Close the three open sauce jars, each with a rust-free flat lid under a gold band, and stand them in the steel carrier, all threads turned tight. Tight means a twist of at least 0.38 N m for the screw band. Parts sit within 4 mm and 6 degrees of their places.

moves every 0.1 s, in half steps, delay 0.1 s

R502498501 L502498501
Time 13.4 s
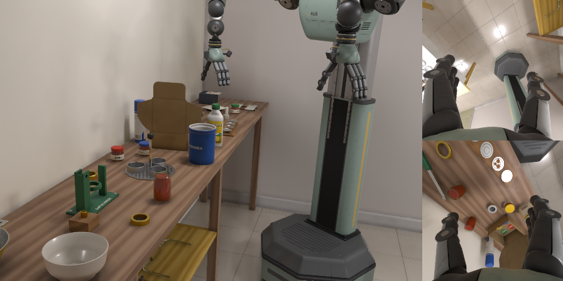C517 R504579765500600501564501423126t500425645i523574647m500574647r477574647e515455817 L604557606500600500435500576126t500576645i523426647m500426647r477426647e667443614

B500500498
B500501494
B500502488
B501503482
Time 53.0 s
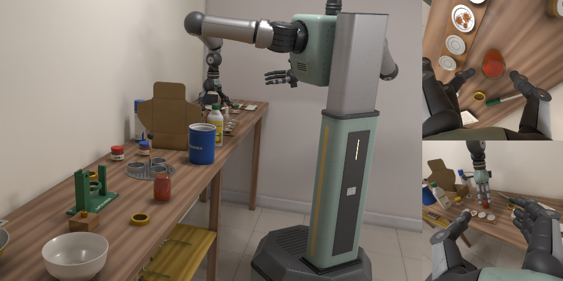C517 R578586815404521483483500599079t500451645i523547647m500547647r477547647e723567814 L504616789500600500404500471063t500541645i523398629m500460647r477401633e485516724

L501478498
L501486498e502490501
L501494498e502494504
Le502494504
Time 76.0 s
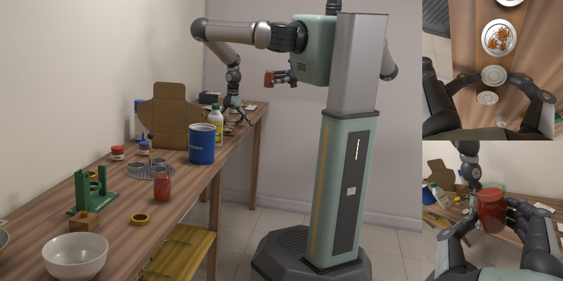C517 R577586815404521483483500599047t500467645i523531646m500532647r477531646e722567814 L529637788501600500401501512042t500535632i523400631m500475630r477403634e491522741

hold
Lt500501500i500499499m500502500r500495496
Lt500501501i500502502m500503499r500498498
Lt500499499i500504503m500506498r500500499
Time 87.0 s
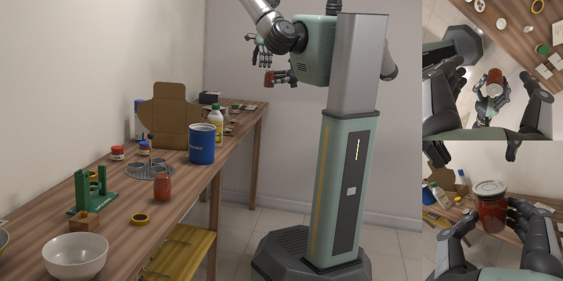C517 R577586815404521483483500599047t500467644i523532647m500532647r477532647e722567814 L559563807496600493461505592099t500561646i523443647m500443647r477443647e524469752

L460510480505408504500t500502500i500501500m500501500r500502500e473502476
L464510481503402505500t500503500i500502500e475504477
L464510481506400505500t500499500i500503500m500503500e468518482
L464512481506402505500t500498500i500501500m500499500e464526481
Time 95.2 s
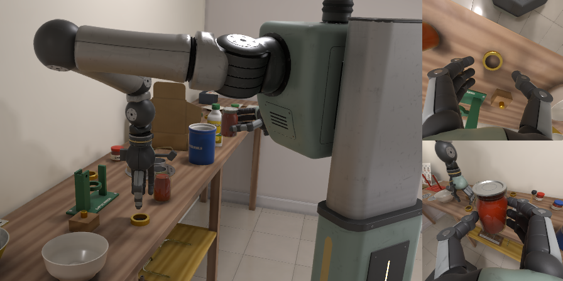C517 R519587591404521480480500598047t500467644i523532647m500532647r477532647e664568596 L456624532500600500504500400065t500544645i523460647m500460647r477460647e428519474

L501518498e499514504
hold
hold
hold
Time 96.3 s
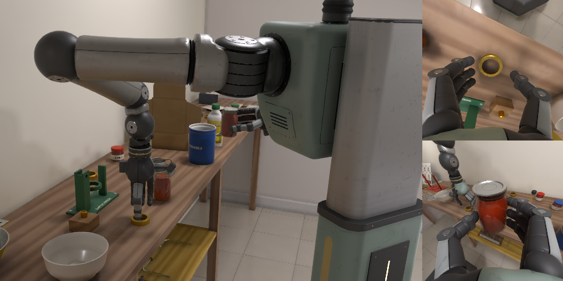C517 R519586591404521480480500598047t500467644i523532647m500532647r477532647e664568596 L456630532500600500504500400065t500542645i523459647m500460647r477460646e428523474

hold
L502504501
L502510504
L502516504
L502520504
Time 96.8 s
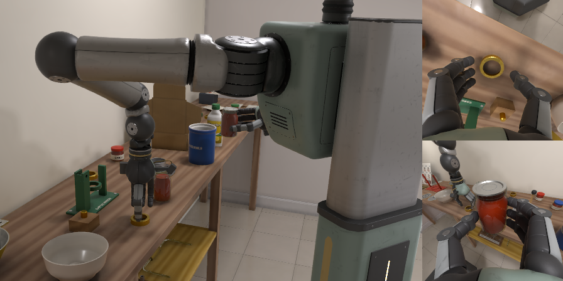C517 R519586591404521480480500598047t500467644i523532647m500532647r477532647e664568596 L457632532500600500504500400065t500542645i523459647m500460647r477460646e428524475

L502522501
L500520500
L501514498
L503508500
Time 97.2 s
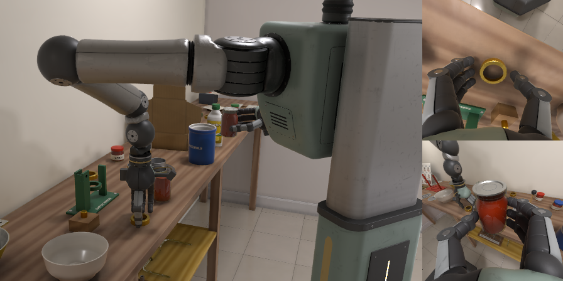C517 R519586591404521480480500598047t500467644i523532647m500532647r477532647e664568596 L456636533500600500504500400065t500542645i523459647m500460647r477460646e428526477

hold
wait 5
L500498497
hold
L498498499t500498500i500502500m500502500r500502500
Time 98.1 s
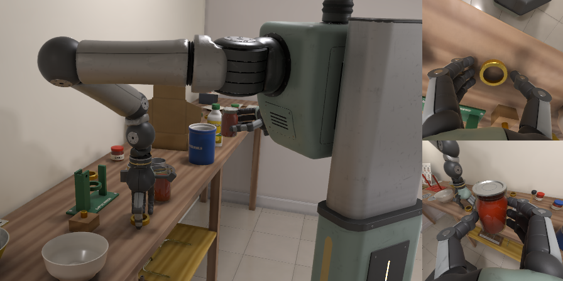C517 R519586591404521480480500598047t500467644i523532647m500532647r477532647e664568596 L457637533500600500504500400065t500542645i523459647m500460647r477460646e428526478

Lt500495500i500505500m500505500r500505500
Lt500492500i500509500m500509500r500509500
Lt500489500i500511500m500511500r500511500
Lt500488500i500511500m500511500r500512500
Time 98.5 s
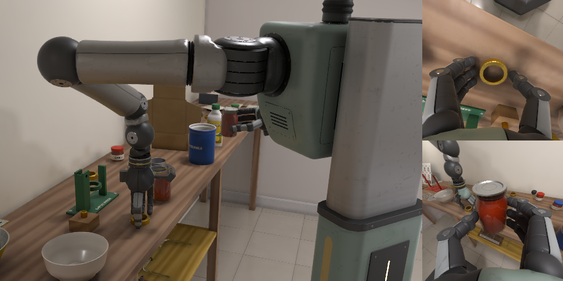C517 R519586591404521480480500598047t500467644i523532647m500532647r477532647e664568596 L456637533500600500504500400057t500539645i523464647m500464647r477464647e428526478

Lt500491500i500512500r500511500
Lt500490497i500503499m500507498r500503499
Lt500479492i500506497m500514496r500506497
L501498498t500469487i500511496m500520494r500510496
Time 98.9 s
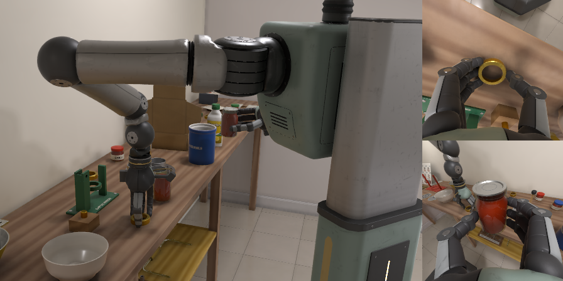C517 R519586591404521480480500598047t500467644i523532647m500532647r477532647e664568596 L456637533500600500504500400048t500533646i523475647m500467647r477475647e428526478

L501490498i500512496m500522494
L501478498t500471489i500515496m500526493r500514496
L503456500m500527493
L506434502
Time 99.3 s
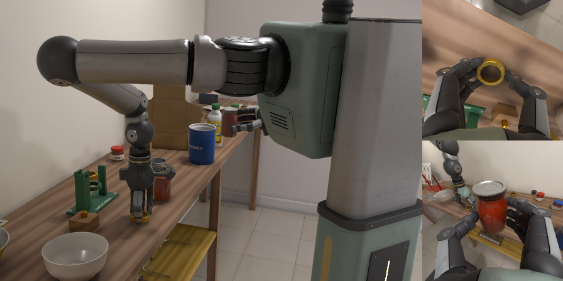C517 R519586591404521480480500598047t500467644i523532647m500532647r477532647e664568596 L456635533500600500504500400046t500529644i523474646m500466647r477475645e428525477

L514416511
L528406523
L542408537
L555412550e509438574
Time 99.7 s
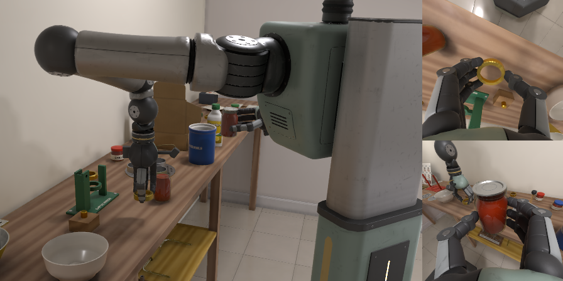C517 R519586591404521480479500598047t500467644i523532647m500532647r477532647e664568596 L459618536500600500504500400045t500529644i523475646m500466647r477475645e428519476

L561416555500502500500e520412586
L563418556e527414581
L565416556e536414576
L564416555e544420572
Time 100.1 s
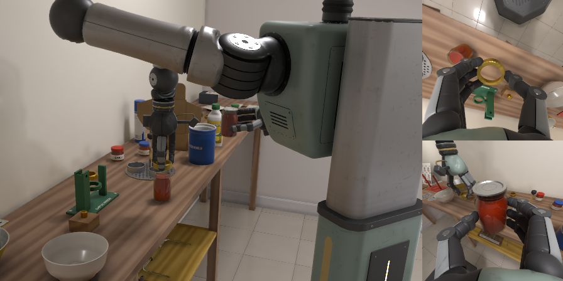C517 R519586591404521480480500598047t500467644i523532647m500532647r477532647e664568596 L472599548499600500503500400045t500529644i523475646m500466647r477476645e431503492

L563418556e543432564
L563418556e551432557
L563418556e562424551
L563418556500502500500e560434547
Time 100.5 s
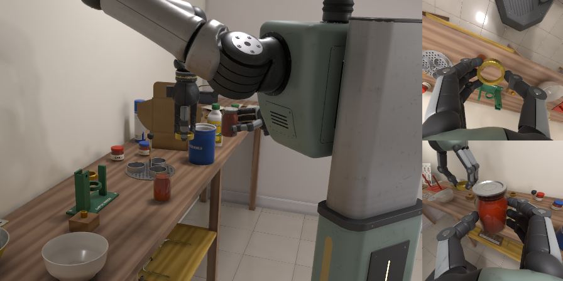C517 R520586591404521480479500598047t500467644i523532647m500532647r477532647e664568596 L486581560500600500503500400045t500529644i523475646m500466647r477476645e442486506

L563416556e559448545
L561420555e560456544
L559432554e566454539
L559448554e572454538
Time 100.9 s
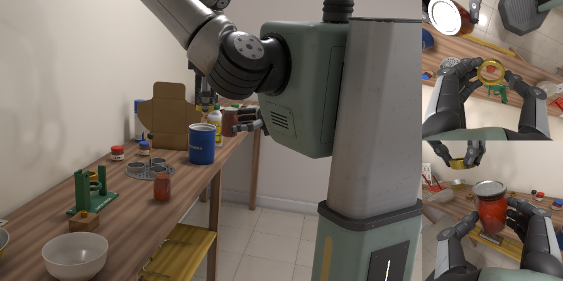C517 R520587591404521480480500598047t500467644i523532647m500532647r477532647e664568596 L500563573499600500502500400045t500529644i523475646m500466647r477476645e455473516

L555480550e560478544
L552510547e547502554
L544532541
L537540533
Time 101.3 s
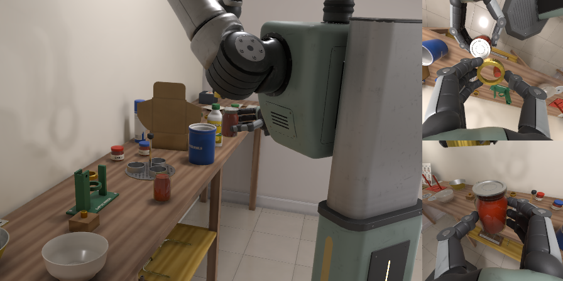C517 R520586591404521480480500598047t500467644i523532647m500532647r477532647e664568596 L512558585499600500502500400045t500529644i523475646m500466647r477476645e469467525

L526532522e513530541
L517520511
L507508504
L501500498
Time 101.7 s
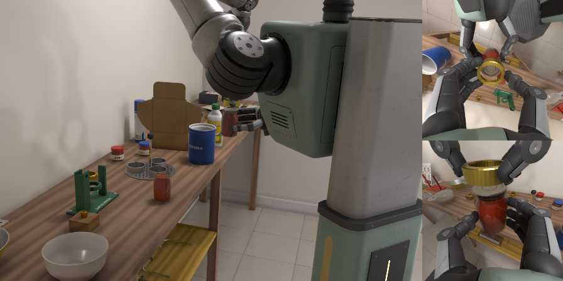C517 R520587591404521480480500598047t500467644i523532647m500532647r477532647e664568596 L519565591499600500502500400045t500529644i523475646m500466647r477476645e473473534

hold
hold
hold
hold
hold
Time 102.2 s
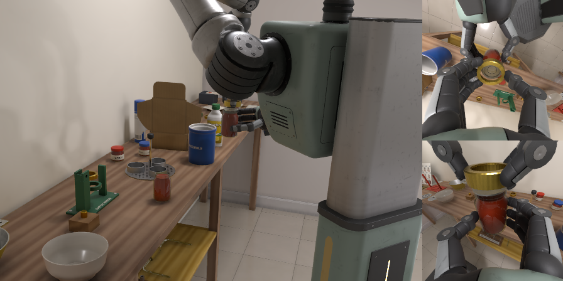C517 R520586591404521480480500598047t500467644i523532647m500532647r477532647e664568596 L519565591500600500502500400045t500529644i523475646m500466647r477476645e473473535

L497500495
hold
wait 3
L498500496
L497504495503500500500
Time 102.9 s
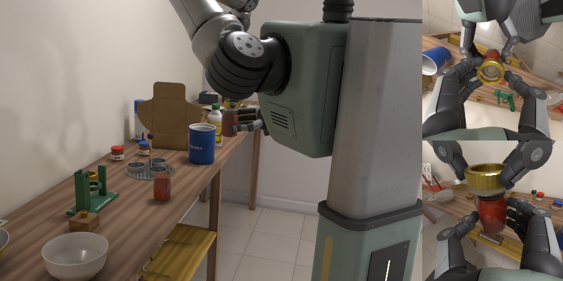C517 R520586591404521480480500598047t500467644i523532647m500532647r477532647e664568596 L519566591500600500502500400045t500529644i523475646m500466647r477476645e473473534

L496506492504500501500
L498504493504500501500
L498500496
L498500496
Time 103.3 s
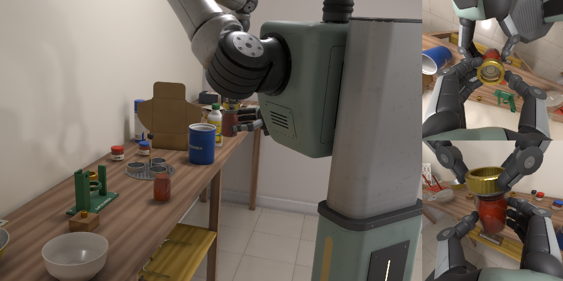C517 R520586591404521480480500598047t500467644i523532647m500532647r477532647e664568596 L518567590499600502502502400045t500529644i523475646m500466647r477476645e472473534

Lt500472490m500528492r500513497
hold
hold
hold
